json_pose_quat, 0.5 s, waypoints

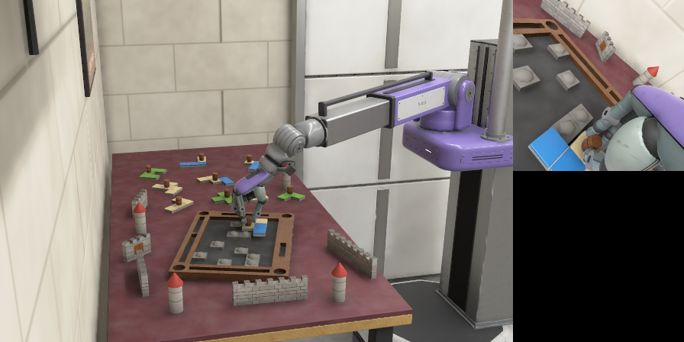R 808 375 52, 0 2 -100, 100 -5 0, 7, tips 14 36 121, 24 61 123, 6 55 122, -8 29 64, -17 31 56. Base. Camera 1128 1816 672, -22 -92 -32, -97 23 -1
{"arm": {"position": [0.808, 0.375, 0.052], "rotation": [0.007, -0.726, -0.688, -0.009], "gripper": 0.007, "thumb": [0.014, 0.036, 0.121], "index": [0.024, 0.061, 0.123], "middle": [0.006, 0.055, 0.122], "ring": [-0.008, 0.029, 0.064], "little": [-0.017, 0.031, 0.056]}, "base": [0.000, 0.000, 0.000]}

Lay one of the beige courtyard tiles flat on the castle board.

{"arm": {"position": [0.813, 0.377, 0.043], "rotation": [0.006, -0.726, -0.688, -0.009], "gripper": 0.000, "thumb": [0.015, 0.048, 0.117], "index": [0.022, 0.052, 0.120], "middle": [0.006, 0.052, 0.121], "ring": [-0.008, 0.029, 0.063], "little": [-0.017, 0.031, 0.057]}}
